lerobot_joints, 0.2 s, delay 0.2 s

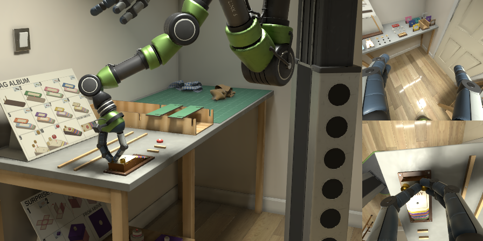R joints -7 28 38 23 -98 34, 519 -119 49, 0 0 -100, 87 -49 0, 2, tips 0 -11 144, 12 3 144, -12 12 147. L joints 43 3 142 57 -98 82, 490 420 523, 76 31 -57, 38 -92 1, 126, tips 0 75 145, 12 -74 147, -12 -74 147. Torso joints 824. Base. Camera 447 1435 547, -9 -97 -24, -100 10 0
{"right_j1.pos": -7.5, "right_j2.pos": 27.5, "right_j3.pos": 37.8, "right_j4.pos": 23.1, "right_j5.pos": -98.2, "right_j6.pos": 33.5, "right_grip.pos": 1, "right_thumb_x.pos": 0.0, "right_thumb_y.pos": -11.0, "right_thumb_z.pos": 144.0, "right_index_x.pos": 11.5, "right_index_y.pos": 3.4, "right_index_z.pos": 144.2, "right_middle_x.pos": -11.5, "right_middle_y.pos": 12.4, "right_middle_z.pos": 146.9, "left_j1.pos": 42.9, "left_j2.pos": 2.6, "left_j3.pos": 141.8, "left_j4.pos": 56.7, "left_j5.pos": -97.6, "left_j6.pos": 81.9, "left_grip.pos": 100, "left_thumb_x.pos": 0.0, "left_thumb_y.pos": 75.2, "left_thumb_z.pos": 145.4, "left_index_x.pos": 11.5, "left_index_y.pos": -74.1, "left_index_z.pos": 146.5, "left_middle_x.pos": -11.5, "left_middle_y.pos": -74.1, "left_middle_z.pos": 146.5, "t1.pos": 823.7, "forward.pos": 0.0, "left.pos": 0.0, "turn_left.pos": 0.0}

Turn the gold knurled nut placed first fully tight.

{"right_j1.pos": -6.3, "right_j2.pos": 25.0, "right_j3.pos": 41.8, "right_j4.pos": 27.6, "right_j5.pos": -96.5, "right_j6.pos": 40.6, "right_grip.pos": 0, "right_thumb_x.pos": 0.0, "right_thumb_y.pos": 4.0, "right_thumb_z.pos": 136.2, "right_index_x.pos": 11.5, "right_index_y.pos": 2.7, "right_index_z.pos": 143.3, "right_middle_x.pos": -11.5, "right_middle_y.pos": -9.4, "right_middle_z.pos": 137.0, "left_j1.pos": 42.8, "left_j2.pos": 2.6, "left_j3.pos": 141.8, "left_j4.pos": 56.7, "left_j5.pos": -97.6, "left_j6.pos": 81.9, "left_grip.pos": 100, "left_thumb_x.pos": 0.0, "left_thumb_y.pos": 75.2, "left_thumb_z.pos": 145.4, "left_index_x.pos": 11.5, "left_index_y.pos": -74.1, "left_index_z.pos": 146.5, "left_middle_x.pos": -11.5, "left_middle_y.pos": -74.1, "left_middle_z.pos": 146.5, "t1.pos": 823.7, "forward.pos": -0.1, "left.pos": -0.1, "turn_left.pos": 0.0}
